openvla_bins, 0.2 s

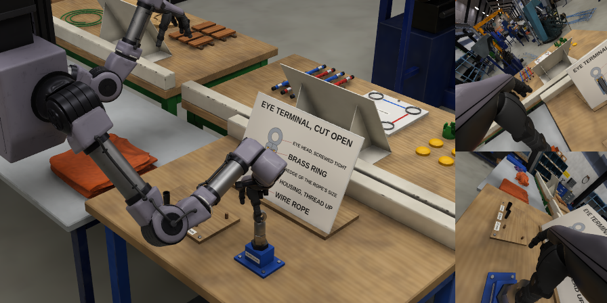R 65 160 2036, 1 86 51, -29 -48 83, 59, tips 11 -5 123, 25 93 125, 5 44 74, -11 40 66, -27 38 59. L -169 -355 2274, 0 86 51, -73 35 -59, 96, tips 15 12 123, 26 -105 124, 5 -106 125, -16 -106 122, -40 -102 103. Base. Camera 1338, 0 -86 -51

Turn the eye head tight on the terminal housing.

131 121 139 129 126 125 149 130 129 128 128 128 128 128 128 128 128 128 128 128 128 128 128 128 128 128 128 128 255 128 128 128 128 128 128 128 128 128 128 128 128 128 128 128 128 128 128
